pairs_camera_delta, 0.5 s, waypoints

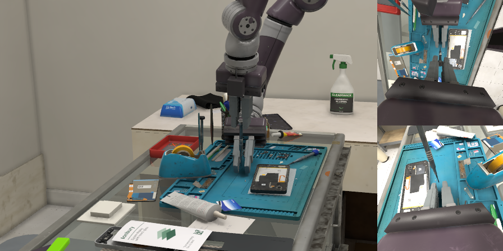R 119 90 1406, -14 78 -61, -98 -2 20, 14. L 111 -10 1333, 4 88 48, 93 14 -33, 14. Base. Camera 486, -3 -96 -26

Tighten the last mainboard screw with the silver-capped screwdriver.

R: position x=+0 y=+0 z=+0 rotation rx=+0.0 ry=+0.0 rz=+0.1 | L: position x=-4 y=-5 z=-21 rotation rx=+0.3 ry=+0.1 rz=-0.2 grip=-14 | base forward=+0 left=+0 turn_left=+0.0
